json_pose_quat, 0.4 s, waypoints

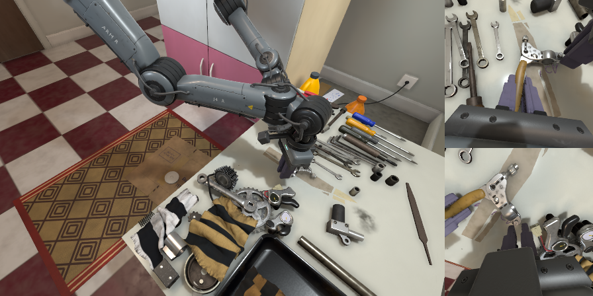R 600 -284 38, -2 -6 -100, 43 -90 5, 12. L 615 -176 20, 51 -49 -71, -70 -71 -1, 16. Base. Camera 522 -655 551, -18 60 -78, 95 31 2
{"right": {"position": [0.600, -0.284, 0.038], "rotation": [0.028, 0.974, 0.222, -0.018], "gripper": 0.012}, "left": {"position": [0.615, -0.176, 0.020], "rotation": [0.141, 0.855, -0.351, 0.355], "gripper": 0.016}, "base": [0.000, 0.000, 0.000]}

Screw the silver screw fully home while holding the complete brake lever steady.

{"right": {"position": [0.595, -0.297, 0.041], "rotation": [0.030, 0.993, 0.114, -0.017]}, "left": {"rotation": [0.140, 0.855, -0.351, 0.355], "gripper": 0.000}}
